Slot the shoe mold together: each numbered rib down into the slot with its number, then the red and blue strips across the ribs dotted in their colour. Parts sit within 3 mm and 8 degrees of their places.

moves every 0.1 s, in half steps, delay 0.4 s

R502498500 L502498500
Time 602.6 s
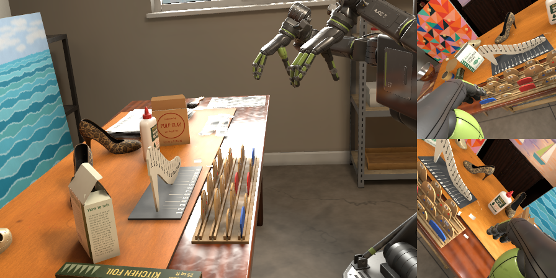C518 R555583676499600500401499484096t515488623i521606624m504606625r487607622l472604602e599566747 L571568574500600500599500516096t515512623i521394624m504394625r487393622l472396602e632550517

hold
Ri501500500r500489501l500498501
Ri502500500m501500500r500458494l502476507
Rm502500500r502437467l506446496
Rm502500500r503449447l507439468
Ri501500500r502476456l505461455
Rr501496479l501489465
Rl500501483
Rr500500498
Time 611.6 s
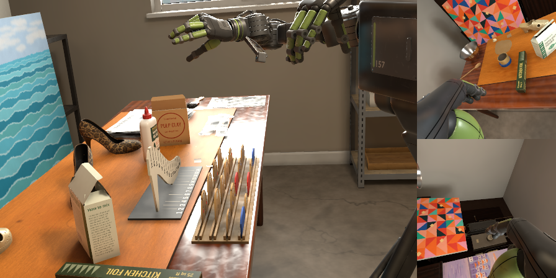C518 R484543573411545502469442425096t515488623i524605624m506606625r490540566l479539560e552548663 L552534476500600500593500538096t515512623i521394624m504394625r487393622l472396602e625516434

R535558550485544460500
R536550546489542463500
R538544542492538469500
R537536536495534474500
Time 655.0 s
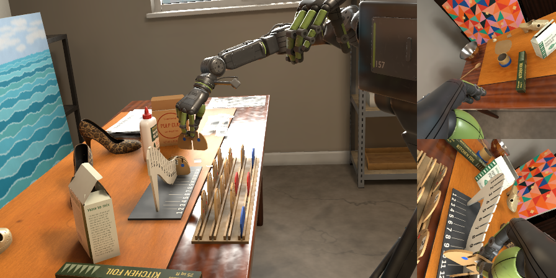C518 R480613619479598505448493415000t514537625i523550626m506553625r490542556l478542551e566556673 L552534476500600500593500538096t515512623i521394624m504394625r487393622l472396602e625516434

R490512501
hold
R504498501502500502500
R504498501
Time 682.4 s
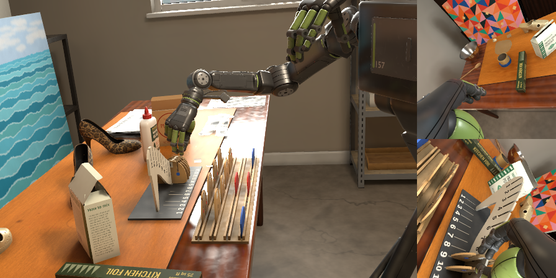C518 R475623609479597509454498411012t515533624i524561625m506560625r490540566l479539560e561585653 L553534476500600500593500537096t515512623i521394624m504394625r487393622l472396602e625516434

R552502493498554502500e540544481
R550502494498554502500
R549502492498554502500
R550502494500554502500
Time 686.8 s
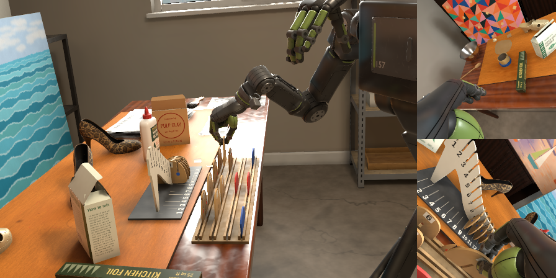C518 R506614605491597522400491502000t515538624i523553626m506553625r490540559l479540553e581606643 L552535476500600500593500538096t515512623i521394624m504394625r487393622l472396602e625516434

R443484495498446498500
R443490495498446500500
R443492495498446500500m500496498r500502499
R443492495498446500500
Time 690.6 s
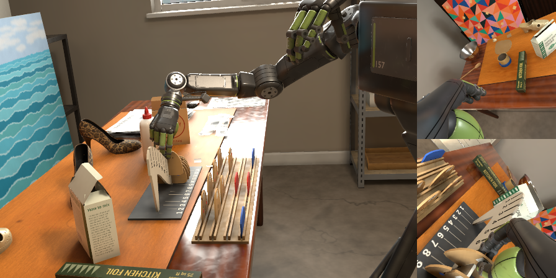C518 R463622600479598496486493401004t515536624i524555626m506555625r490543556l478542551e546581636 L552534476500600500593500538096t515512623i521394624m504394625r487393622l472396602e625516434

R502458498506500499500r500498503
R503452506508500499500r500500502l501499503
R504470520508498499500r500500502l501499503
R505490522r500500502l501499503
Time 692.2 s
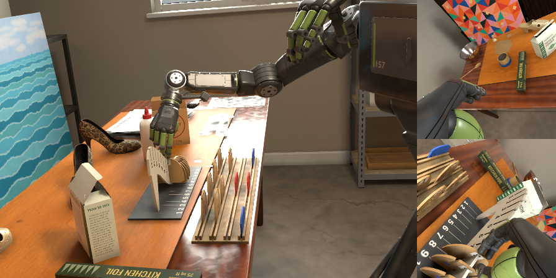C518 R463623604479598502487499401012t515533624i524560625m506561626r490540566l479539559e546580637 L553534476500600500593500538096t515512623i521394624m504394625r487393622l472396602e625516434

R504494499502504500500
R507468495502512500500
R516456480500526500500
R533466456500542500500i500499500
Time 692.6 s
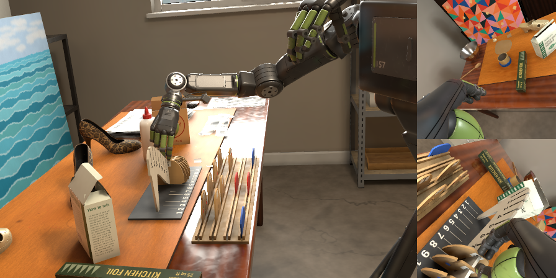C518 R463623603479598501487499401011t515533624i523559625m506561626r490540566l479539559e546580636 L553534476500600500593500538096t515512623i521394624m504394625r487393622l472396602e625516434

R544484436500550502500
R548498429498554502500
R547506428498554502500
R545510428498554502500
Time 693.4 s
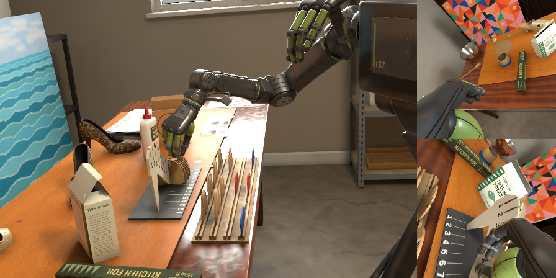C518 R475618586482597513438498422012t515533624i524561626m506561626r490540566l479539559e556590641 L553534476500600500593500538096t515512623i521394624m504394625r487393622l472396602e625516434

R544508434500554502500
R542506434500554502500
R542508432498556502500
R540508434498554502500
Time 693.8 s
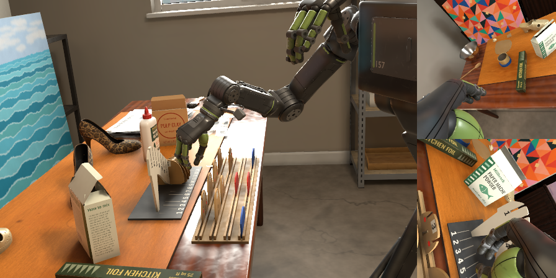C518 R484621571486598517412496452012t515533624i524561626m506561626r490540566l479539559e559599630 L552534476500600500593500538096t515512623i521394624m504394625r487393622l472396602e625516434

R537512445500546502500
R527518460500534502500
R516516480500520502500
R507508495500508500500
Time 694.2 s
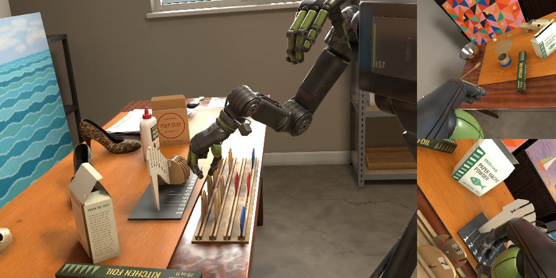C518 R493623556493598520400495492012t515533624i524561626m506561626r490540566l479539559e562605610 L553535476500600500593500538096t515512623i521394624m504394625r487393622l472396602e625516434

hold
hold
hold
hold
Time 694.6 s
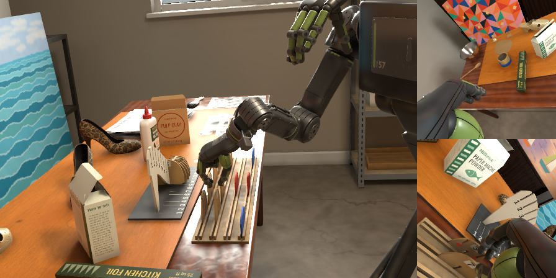C518 R498626549496598522401493514012t515533624i524561626m506561626r490540566l479539559e565606596 L553535475500600500593500538096t515512623i521394624m504394625r487393622l472396602e625516434

R500498502
hold
R501498504
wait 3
R500512502
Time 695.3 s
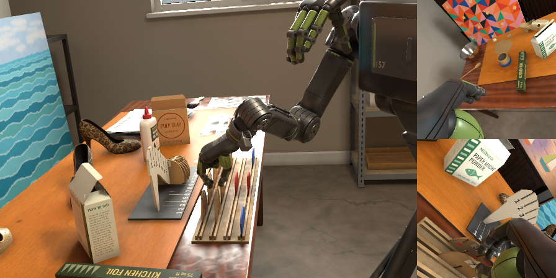C518 R498626549497598521401494514012t515533624i524561626m506561626r490540566l479539559e565606595 L553535476500600500593500538096t515512623i521394624m504394625r487393622l472396602e625516434

R501528504
R502536504
R502536504t500504500i500494500m500494500
R500522502
R500506502t500504500i499493499m500494499
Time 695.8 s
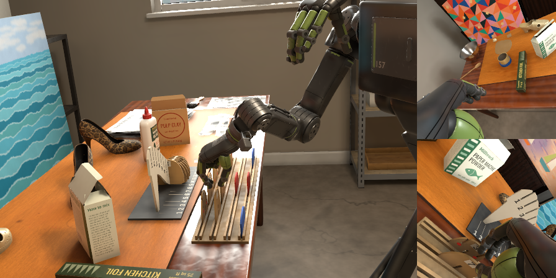C518 R498628549497598521401494514012t515533624i524561626m506561626r490540566l479539559e565606596 L553535476500600500593500538096t515512623i521394624m504394625r487393622l472396602e625516434

Rt500504500i499494499m500494499
Rt500504500
Rt501503499i500499500m500499500
Rt501508497i499498499m500499498r500500498l500500498
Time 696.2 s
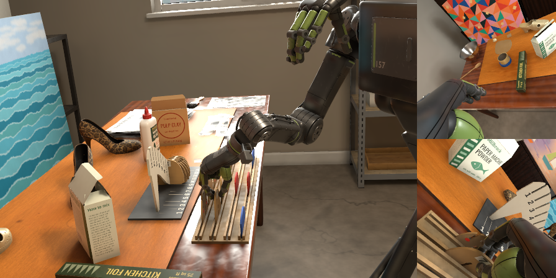C518 R498635549497598522401494514006t515536624i524557626m506556626r490540566l479539559e567608597 L553535476500600500593500538096t515512623i521394624m504394625r487393622l472396602e625516434

Rt501512495i499496498m499496497r500500497l501500497
R500494502t501511496
R500470502i499494498m499494498r500500497l501501497
R500440502r500500497
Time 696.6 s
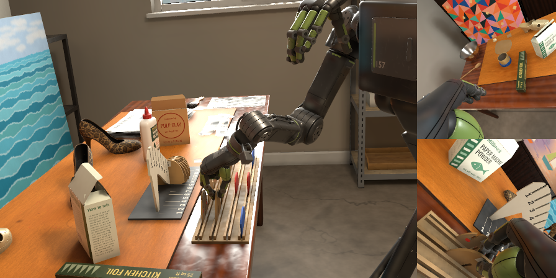C518 R498635549497598521401494514001t515537625i524553626m506553626r490540566l479539559e567608597 L553535476500600500593500538096t515512623i521394624m504394625r487393622l472396602e625516434

R499416504500488500500l500500498
R495408511500474500500r500500497l500500498
R483416526500460500500
R473432542500450500500r500501497l500501498
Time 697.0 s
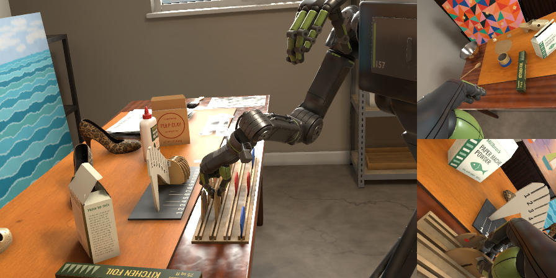C518 R498632549497598522401494514000t515539624i524554625m506554625r490540563l479539556e567608596 L553535476500600500593500538096t515512623i521394624m504394625r487393622l472396602e625516434

R464446553500446500500
R459456558500444500500
R455462560498444500500r500501498l500501499
R453466562498446500500
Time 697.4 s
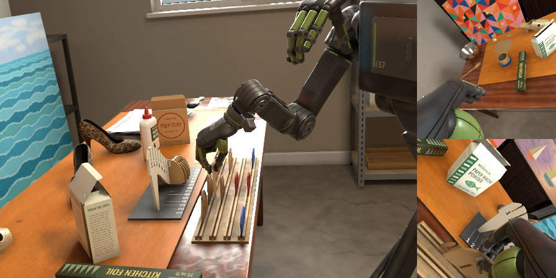C518 R496615551493598521400494496000t515539624i524553625m506553625r490540559l479540554e561604600 L553535475500600500593500538096t515512623i521394624m504394625r487393622l472396602e625516434

R454470564498446500500
R454470564498446500500r499502499l500501499
R454472564498446500500
R454472564500446500500
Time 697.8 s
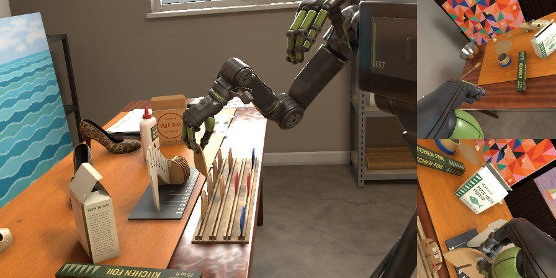C518 R487605563485598516410494456000t515539624i524553625m506553625r490541557l478541552e556600616 L553534476500600500593500537096t515512623i521394624m504394625r487393622l472396602e625516434

R454472564498446500500
R453476562498446500500
R453492562498444502500
R457508556498448502500
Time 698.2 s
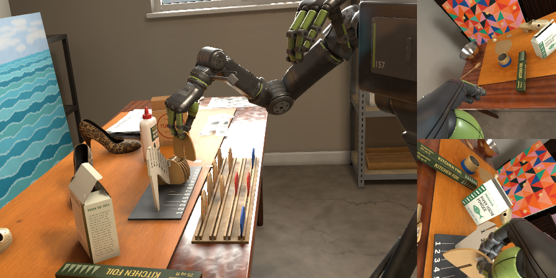C518 R476599576480598509435494424000t515539624i524553625m506553625r490543556l478542551e551591630 L553534476500600500593500538096t515512623i521394624m504394625r487393622l472396602e625516434

R473524538500464502500
R490534515500482502500
R501526504
hold
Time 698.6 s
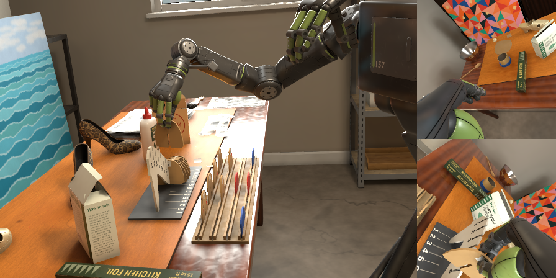C518 R465595590479598499470493405000t515539624i524553625m506553625r490543556l478542551e544580634 L552534476500600500593500538096t515512623i521394624m504394625r487393622l472396602e625516434

hold
hold
hold
hold
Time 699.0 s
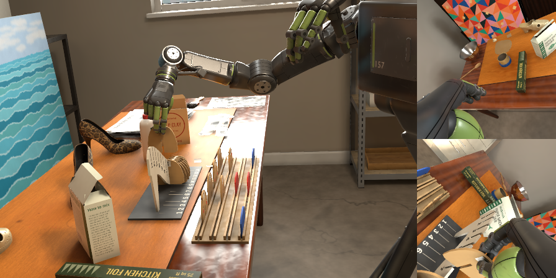C518 R461601595478598495487492401000t515539624i524553625m506553625r490543556l478542551e542576633 L552535476500600500593500538096t515512623i521394624m504394625r487393622l472396602e625516434

hold
R504496498
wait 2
Rt500510497i498494498m500494497
hold
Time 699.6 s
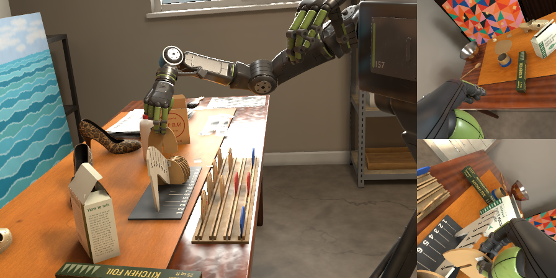C518 R461601595478597495487492401000t515539624i524553625m506553625r490543556l478542551e542576633 L552534476500600500593500538096t515512623i521394624m504394625r487393622l472396602e625516434

R502502500
R502508498498498498500
R502516498496498499500
R502522498
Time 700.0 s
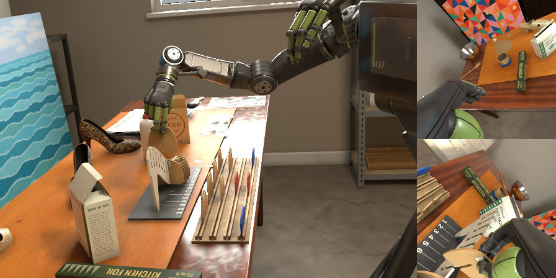C518 R461601595478597495487492401000t515538624i524553625m506553625r490543556l478542551e542576633 L552534476500600500593500538096t515512623i521394624m504394625r487393622l472396602e625516434

R502530500
R502532500
R504532499
R504532499
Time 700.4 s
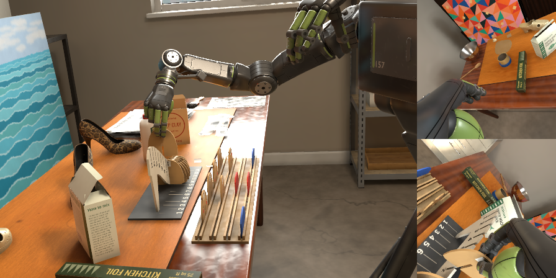C518 R461604594479598493488491401000t514538624i523553625m506553625r490543556l478542551e542577632 L552534476500600500593500538096t515512623i521394624m504394625r487393622l472396602e625516434

R502528500
R502522502
R502518502
R502516500
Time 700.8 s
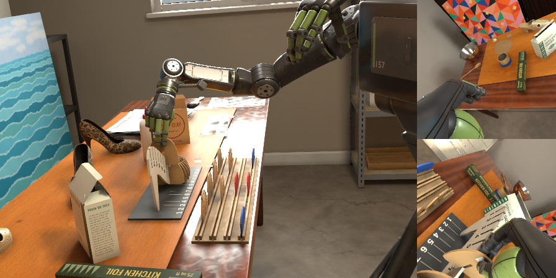C518 R461611594479598493488490401000t514538624i523553625m506553625r490543556l478542551e543579632 L553534476500600500593500538096t515512623i521394624m504394625r487393622l472396602e625516434

R502510500
R502504500
hold
hold
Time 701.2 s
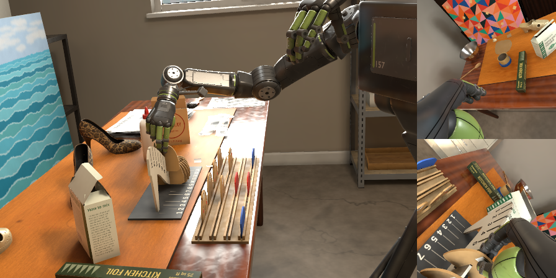C518 R461616594479598493488491401000t514538624i523553625m506553625r490543556l478542551e544581631 L552534476500600500593500538096t515512623i521394624m504394625r487393622l472396602e625516434

hold
Rt500505499i500497499m500497499
Rt500501500i500499500m500499500
Rt500498500i500502500m500502500
Rt500496500i500504500m500504500
Rt500495500i500508500m500507500r500499502l500499501
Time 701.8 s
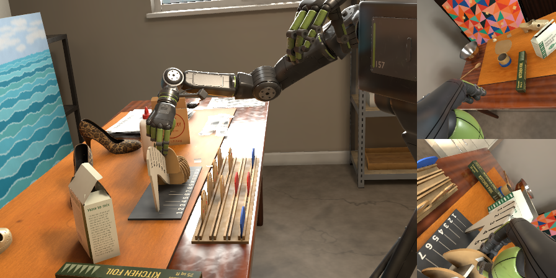C518 R461617594479598493488491401000t514538624i523553625m506553625r490543556l478542551e544581631 L552534476500600500593500538096t515512623i521394624m504394625r487393622l472396602e625516434

Ri500507500m500506500r501496504l501498505
Rt501499500r500499505l500499503
Rr500499503l501498505
R504482498502500500500i501503500r500501505l500500503
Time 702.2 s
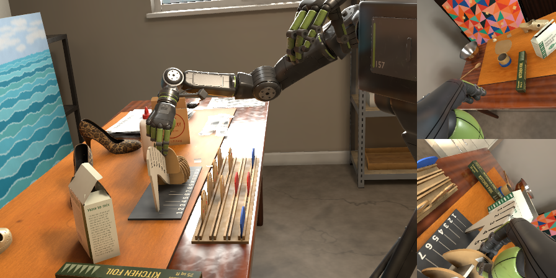C518 R461617594479598493488491401004t514536624i523554626m506555625r490543556l478542551e544581631 L552534476500600500593500538096t515512623i521394624m504394625r487393622l472396602e625516434

R504456498508500501500
R503450506512500500500i500501500l500500502
R506470519512500498500i500499500r500500502
R507490521508500499500
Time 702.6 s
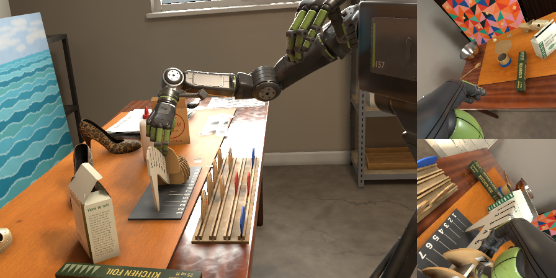C518 R461617594479598493488491401012t515533624i523559625m506561625r490541560l478540555e544581631 L552534476500600500593500537096t515512623i521394624m504394625r487393622l472396602e625516434

R503502512r500499501l501500501
R502510504r500499501
R504520499
R504526499l500499501
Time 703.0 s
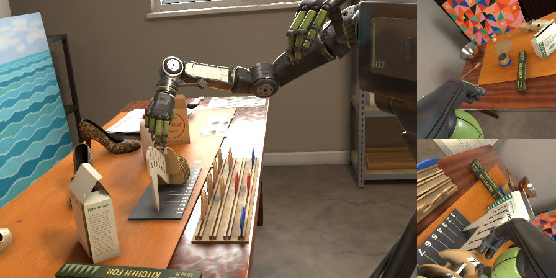C518 R462610596479598500488498401013t515533624i524562625m506561625r490541564l478540558e543578632 L552534476500600500593500538096t515512623i521394624m504394625r487393622l472396602e625516434

R502530500
R502532500i500501501
R502532500
R502524500
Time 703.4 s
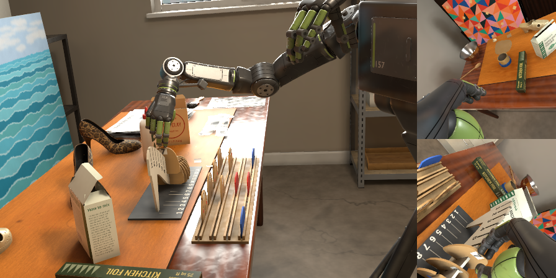C518 R462612598479598502488499401012t515533624i524560625m506561625r490540566l479540559e543579633 L552534476500600500593500538096t515512623i521394624m504394625r487393622l472396602e625516434

R502512502
hold
Ri500502501
hold
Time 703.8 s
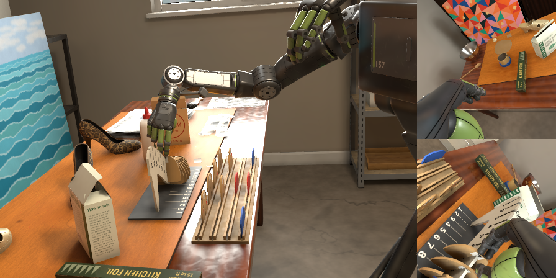C518 R462618598479598501488499401012t515533624i524560625m506561625r490540566l478539560e544581632 L553534476500600500593500538096t515512623i521394624m504394625r487393622l472396602e625516434

R506496499502504500500i500503501
R515478494502508500500
R525470487502520500500i501503500
R534478480500538500500i500500499
